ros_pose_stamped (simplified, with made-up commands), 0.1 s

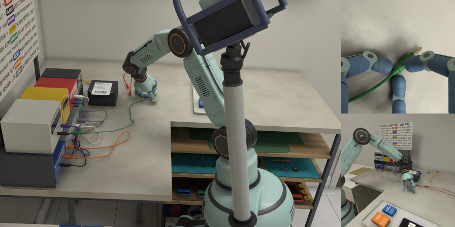R 402 -350 856, -15 -52 -84, -95 -16 26, 19, tips 0 -17 132, 16 9 133, -14 10 132. Base. Camera -117 1117 1683, 24 -83 -51, -95 -31 6
pose: {position: {x: 0.4018, y: -0.3498, z: 0.8561}, orientation: {x: 0.753, y: -0.593, z: 0.109, w: 0.261}}
gripper: {position: 0.0187}
thumb: {thumb_x: 0.0000, thumb_y: -0.0167, thumb_z: 0.1317}
index: {index_x: 0.0156, index_y: 0.0087, index_z: 0.1326}
middle: {middle_x: -0.0144, middle_y: 0.0098, middle_z: 0.1320}
base: {forward: 0.0000, left: 0.0000, turn_left: 0.000}

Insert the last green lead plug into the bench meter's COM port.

pose: {position: {x: 0.4000, y: -0.3515, z: 0.8479}, orientation: {x: 0.755, y: -0.591, z: 0.105, w: 0.264}}
gripper: {position: 0.0199}
thumb: {thumb_x: 0.0000, thumb_y: -0.0183, thumb_z: 0.1331}
index: {index_x: 0.0163, index_y: 0.0090, index_z: 0.1327}
middle: {middle_x: -0.0152, middle_y: 0.0091, middle_z: 0.1324}
